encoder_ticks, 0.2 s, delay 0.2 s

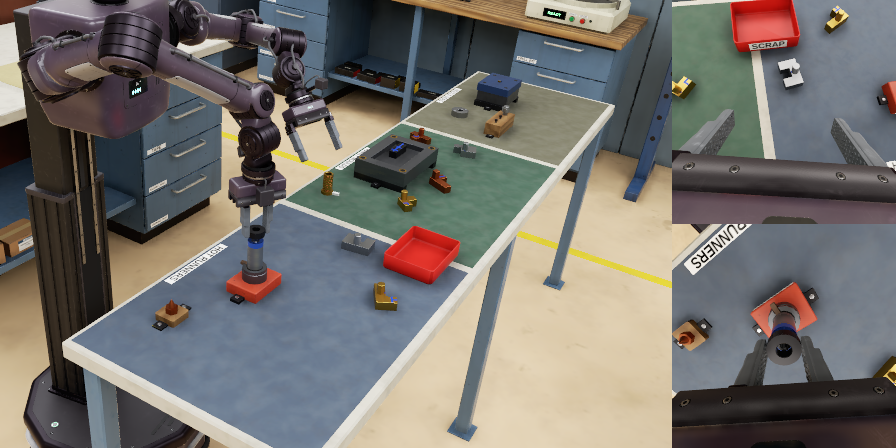R joints 119 23 -131 104 -56 19 -154, 471 -113 153, 0 0 -100, 62 78 0, 37. L joints 22 74 -22 130 -63 -23 -78, 478 234 199, 57 -24 -79, -40 -92 0, 110. Torso joints 802. Base. Camera 1049 -1357 964, -27 83 -50, 93 35 8
3401,2305,562,3234,1409,2266,300,37,2298,2887,1802,3532,1333,1781,1165,110,802,0,0,2048

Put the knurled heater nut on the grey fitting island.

3426,2375,590,3260,1350,2272,487,27,2300,2886,1801,3532,1332,1780,1165,110,802,0,0,2048
